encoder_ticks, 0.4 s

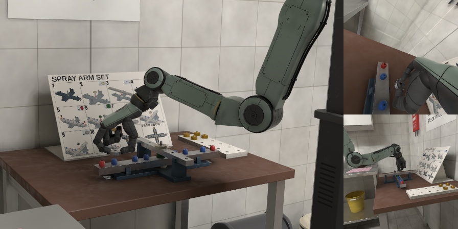R joints -26 12 94 20 -74 -34, 541 317 55, 1 0 -100, 51 86 1, 14, tips 23 33 128, 23 79 131, 8 53 77, -13 51 68. Torso joints 753. Base. Camera -860 998 487, 83 -52 -19, -53 -85 3
1754,2185,3114,2279,1204,1665,14,23,33,128,23,79,131,8,53,77,-13,51,68,753,0,0,2048

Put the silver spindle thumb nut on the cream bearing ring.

1855,2121,3286,2330,1060,1608,0,23,41,125,25,69,127,8,54,76,-13,51,68,753,0,0,2048
